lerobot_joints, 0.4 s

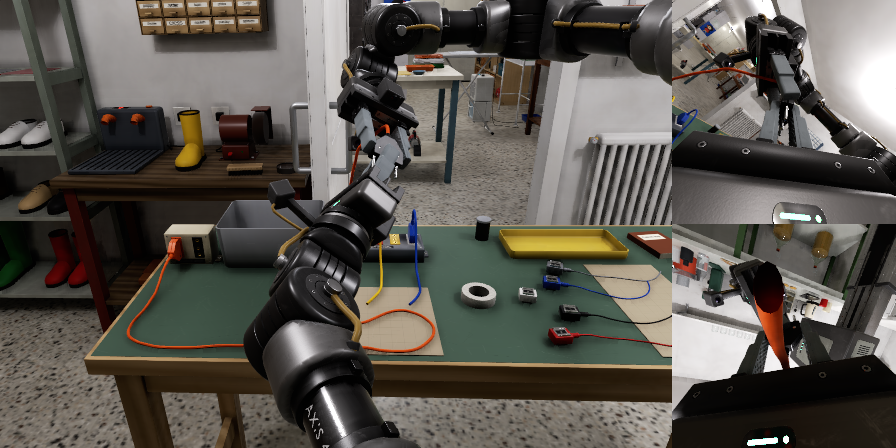R joints 91 64 -91 92 -64 69 -3, 455 -304 1188, -29 90 -34, -76 -43 -48, 45. L joints 47 -11 -58 68 -28 34 -97, 456 -290 1180, -19 -90 39, -65 41 64, 14. Torso joints 836. Camera 364 289 1358, 24 -88 -42, -97 -25 -2
{"right_j1.pos": 91.5, "right_j2.pos": 63.9, "right_j3.pos": -90.8, "right_j4.pos": 91.7, "right_j5.pos": -64.0, "right_j6.pos": 68.5, "right_j7.pos": -2.5, "right_grip.pos": 41, "left_j1.pos": 46.9, "left_j2.pos": -10.7, "left_j3.pos": -57.7, "left_j4.pos": 67.8, "left_j5.pos": -27.5, "left_j6.pos": 33.5, "left_j7.pos": -96.7, "left_grip.pos": 13, "t1.pos": 835.6}

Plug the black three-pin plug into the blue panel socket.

{"right_j1.pos": 91.4, "right_j2.pos": 63.9, "right_j3.pos": -90.7, "right_j4.pos": 91.7, "right_j5.pos": -63.9, "right_j6.pos": 68.5, "right_j7.pos": -2.5, "right_grip.pos": 27, "left_j1.pos": 46.8, "left_j2.pos": -10.6, "left_j3.pos": -57.7, "left_j4.pos": 68.0, "left_j5.pos": -27.5, "left_j6.pos": 33.4, "left_j7.pos": -96.6, "left_grip.pos": 36, "t1.pos": 835.6}
